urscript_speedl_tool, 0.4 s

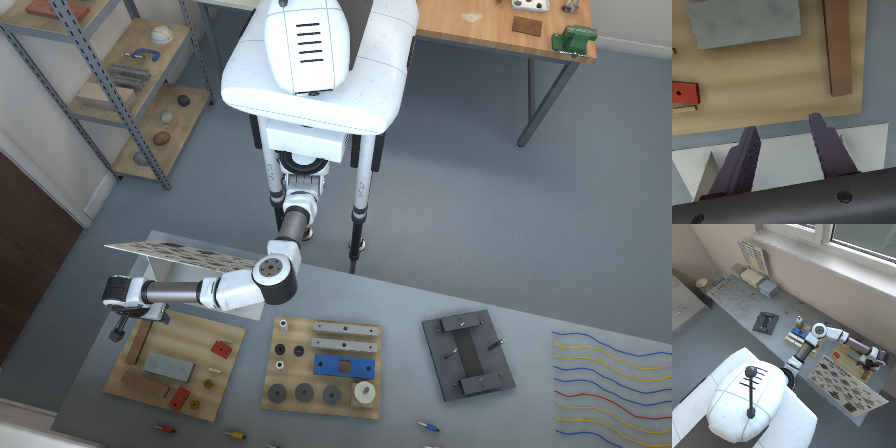R -468 1130 319, 1 100 1, -99 1 15, 46. Base. Camera 1284, 3 87 49, 100 -3 0

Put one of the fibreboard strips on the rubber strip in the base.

speedl(in_tool([0.013, 0.176, 0.006, 0.00, -0.01, 0.06]), a=5)
rq_move(149)
set_base([0.000, 0.000, 0.000])
